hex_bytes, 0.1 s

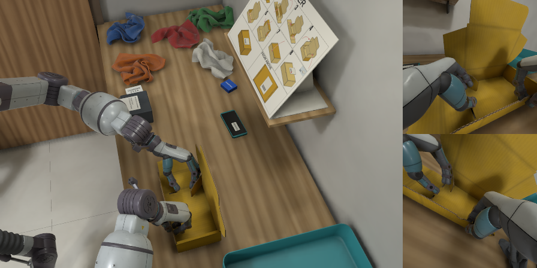R -98 1191 572, -12 99 -3, 96 12 25, 0, tips 21 49 152, 28 66 153, 6 67 154. L -63 1194 736, 22 78 -59, -97 15 -17, 33, tips 21 -31 153, 30 -83 155, 6 -85 154. Base. Camera 1239, 0 78 63, 100 0 0

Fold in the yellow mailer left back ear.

800800800800800800FFF80080080080080080080080080080B7F181080B7F380CB8A800800800800800800800800800800800800
